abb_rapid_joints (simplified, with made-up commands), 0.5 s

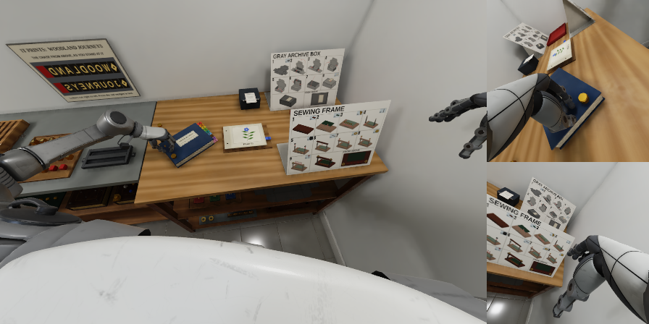R joints 6 136 -27 134 73 -18 60, 488 -465 1253, 0 0 -100, 100 0 0, 104, tips 9 -10 133, 25 112 135, 7 113 135, -11 113 131. L joints 16 73 -39 80 -64 47 108, 528 448 941, -1 0 -100, -57 82 0, 13, tips 16 -36 134, 26 -65 135, 6 -65 135, -11 -44 71. Torso joints 880. Base. Head 9 57. Camera 123 11 1565, 53 9 -84, 16 -99 0
T_ROB_R: MoveAbsJ [5.7,135.8,-27.5,134.3,73.4,-18.0,60.3], v10, fine, tool0;
T_ROB_R: g_MoveTo 103.7;
T_ROB_R: Set_thumb [8.8,-10.0,133.1];
T_ROB_R: Set_index [24.9,112.2,134.9];
T_ROB_R: Set_middle [6.5,112.7,135.3];
T_ROB_R: Set_ring [-11.4,113.1,131.3];
T_ROB_L: MoveAbsJ [16.4,72.7,-38.8,79.7,-64.1,47.2,107.7], v10, fine, tool0;
T_ROB_L: g_MoveTo 12.7;
T_ROB_L: Set_thumb [16.1,-36.0,134.2];
T_ROB_L: Set_index [25.8,-64.9,135.3];
T_ROB_L: Set_middle [6.4,-64.9,134.8];
T_ROB_L: Set_ring [-10.9,-43.7,71.2];
Set_torso [879.9];
Set_base [0.0,0.0,0.0];
Set_head [9.2,57.3];

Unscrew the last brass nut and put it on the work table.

T_ROB_R: MoveAbsJ [5.8,135.8,-27.6,134.4,73.3,-18.0,60.4], v10, fine, tool0;
T_ROB_L: MoveAbsJ [16.1,73.2,-38.4,80.3,-63.8,47.2,107.2], v10, fine, tool0;
T_ROB_L: g_MoveTo 15.0;
T_ROB_L: Set_thumb [16.1,-34.0,134.2];
T_ROB_L: Set_index [25.8,-66.9,135.3];
T_ROB_L: Set_middle [6.4,-66.9,134.8];
T_ROB_L: Set_ring [-10.9,-43.8,71.0];
Set_base [0.1,0.0,0.0];
